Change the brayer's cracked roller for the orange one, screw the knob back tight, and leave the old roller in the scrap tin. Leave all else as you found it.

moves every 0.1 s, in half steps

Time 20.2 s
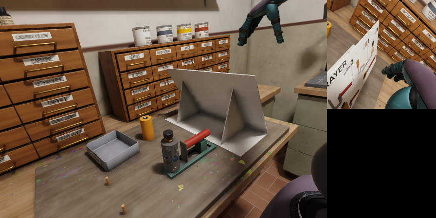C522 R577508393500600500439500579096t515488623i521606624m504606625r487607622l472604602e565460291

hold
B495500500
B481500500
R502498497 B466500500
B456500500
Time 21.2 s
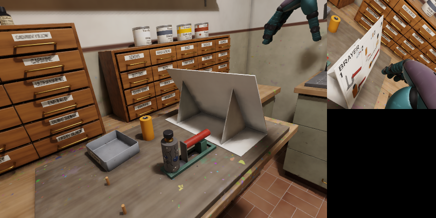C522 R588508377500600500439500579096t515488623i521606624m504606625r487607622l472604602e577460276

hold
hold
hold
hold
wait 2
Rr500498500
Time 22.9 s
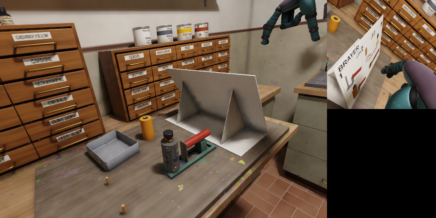C522 R588507377500600499440500580096t515488623i523605624m506606625r490540566l479539560e577460276

R470490495486518507500t500512501i500485501m500488500
R458484491479526510500t500514501i500486501m500488500
R443482489471536515500t500513500i500489500m500488500
R432480486466542516500t500513500i500489500m500488500
R425480486463548516500t500512500i500490500m501488500
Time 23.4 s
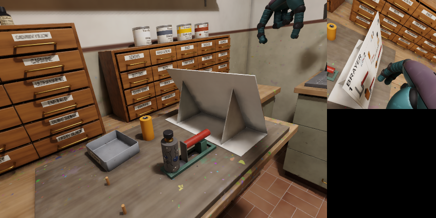C522 R578504375490598484456510589061t515509624i523583626m506586625r490540566l478539560e578460275

R422480487461550515500t500506500i500496500m501495500
R422484484461554512500t500504500i500497500m500495500
R422488484460556510500t500504500i500497500l501500499
R420494483460558507500t501516498i500491499m500492498r500500497l501500497
R421500481461558505500t500506499i500497499m500497499r500500499l500500499
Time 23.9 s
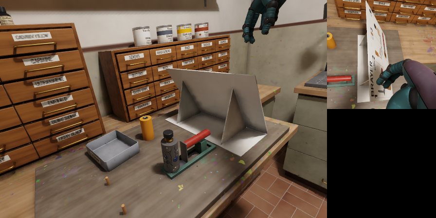C522 R562502371473590465489533594039t516522624i523575625m506577624r490540565l479539558e577460276

R420506483461558501500t500496500i500503500m500501500r500500501l500500501
R421512481463560497500
R419520480465562491500m500502501
R419526480467562488500
R421532479469562485500
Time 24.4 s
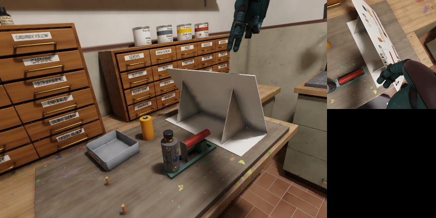C522 R546505367461582458526554580050t515514624i523579625m506579625r490540566l479539560e574460278

R419538478472564481500
R419544478475564476500
R417550476478564471500
R416558478483562467500
R417564476488562463500
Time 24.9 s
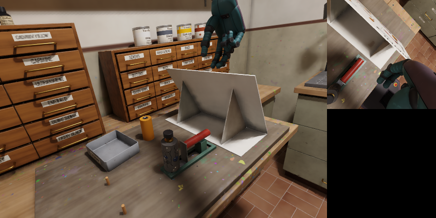C522 R531513364457582462561557555050t515514624i523580625m506579625r490540566l479539560e567461282

R417568476493560460500
R416574475500560457500e411518523
R414578474505558453500
R412584473510556452500
R415586473518552452500
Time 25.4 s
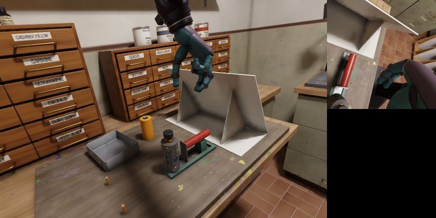C522 R513529359473594478593531520050t515514624i523580625m506579625r490540566l479539560e551464287

R417588474522550452500
R423582475525544454500
R433574478524536461500
R449556483520526470500
R467540488515518481500
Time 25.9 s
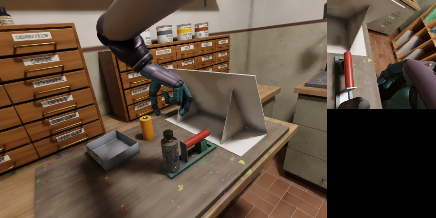C522 R501544356495600496600505499050t515514624i523580625m506579625r490540566l479539560e529474288

R483522493509510489500
hold
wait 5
R504498501
R504496501
hold
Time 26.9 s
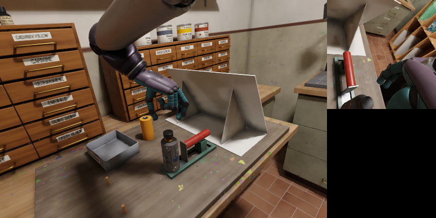C522 R498546356500600500600500495050t515514624i523580625m506579625r490540566l479539560e525477288

hold
hold
R504500498500502500500t500502500i500499500m500499500
R504502498500506500500t500505500i500498500m500498500l500500499
R504508498500512500500t501513499i500494500m500494499r500500498l500500498
R501516498500524500500t500505500i500497500m500497500r500500499l500500499
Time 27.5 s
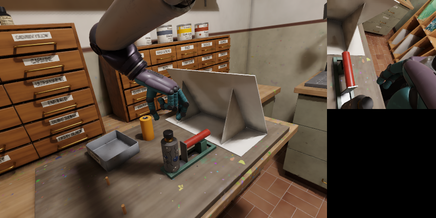C522 R498547355500600500600500492043t515520624i523577625m506577625r490540566l479539559e525477288

R501524498500534500500t500497500i500499500m500500501r499500500l500500501
R501530496500542500500m500502501r500500501
R502534494500546500500i500501500m500501500
R502536494500542500500
R501538496499534502500
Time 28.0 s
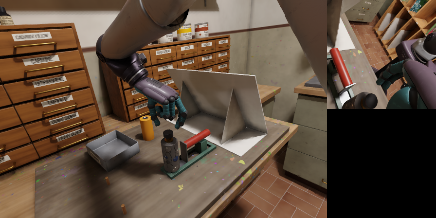C522 R498552355501600500594500467045t515517624i523576626m506577626r490540566l478539560e521481291

R501538498499522502500
R501536498
R503530499
R504522498
R503514499
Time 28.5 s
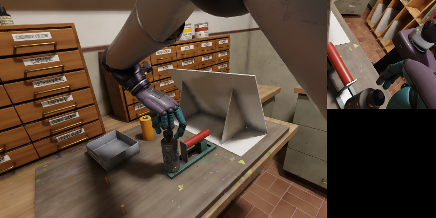C522 R498559354500600500591500458045t515517624i523576626m506577625r490540566l478539560e518484293

hold
R503502499
hold
hold
Rt500503500i500498500m500498500
Rt501513498i500493499m500494498r500500498l501500498
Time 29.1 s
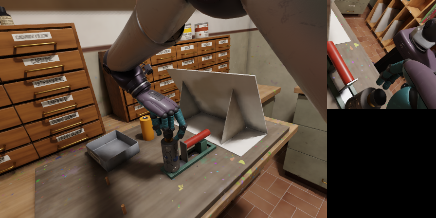C522 R498560354500600500591500458044t515517624i523576626m506576625r490540566l478539560e518484293

Rt500505500i500497500m500497500r499500500l501500499
Rt501515497i499492498m500493498r500500498l500500498
Rt500502500i500498500m500499500r500500501l500500501
Rt499496501i500501500m500501500
Rm500498502
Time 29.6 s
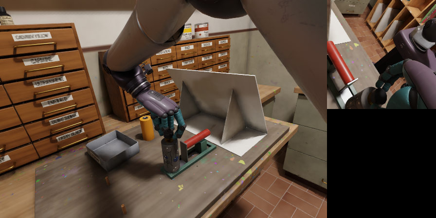C522 R498560354500600500591500458029t515526623i523570625m506571624r490540566l479539559e518484293

Rm500497501
Rm500496500
Ri500501501m500495500
Rm500495500
Rm500495500
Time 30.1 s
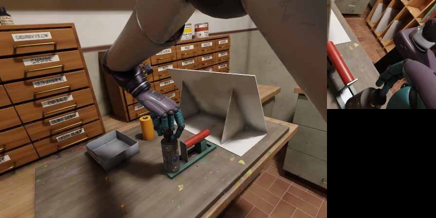C522 R498560354500600500591500458033t515521624i523573626m506565626r490540566l479539560e518484293

Rt500501500i500499500m500499500
Rt501513498i500493499m500495498r500500499l500500499
Rt502524494i499487497m499490496r500500497l501500497
Rt503530490i499485496m499486494
Rt502522493i499492498m499487494r500500497l501501497
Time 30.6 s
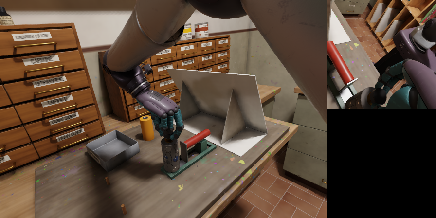C522 R498560354500600500591500458022t515528624i523565624m506564625r490540563l479539557e518484293

Rt502520494i499492498m500486494r500500497l501500497
R504500501500494500500t502519494l500500498
R504500501500482500500i499493498m500487495r500500497l500500498
R503500499500470500500r500500497l500500498
R504500501500460500500t501521493i499493498m500487495l500501498
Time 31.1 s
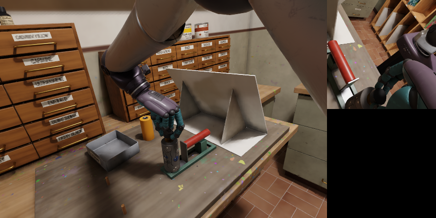C522 R498560354500600500593500464022t516527624i523565625m506563625r490540559l479539554e519483292

R503500499500452500500t500520494m500488495r500501498l500501498
R503500499500450500500t499523492i499491497m500487494
R502500501500446500500t497526491i499490497m499486494r500501499l500501499
R503500499500442500500t496529489i499488496m499485493r499501499l500501499
R503500502502430501500
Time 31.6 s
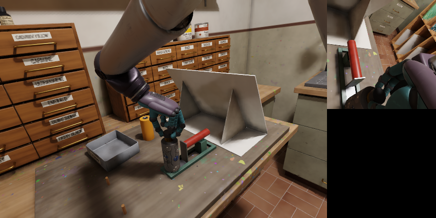C522 R498560354500600499600500501020t522528624i523566625m505560624r490541557l478541551e522480288

R504498501502416501500t493528489m501487494r500501499l500501499
R503498502502396501500t491527489i499487496r500502499
R504498501500378500500t489527489
R503500499501364498500
R501500498501356498500t489528489
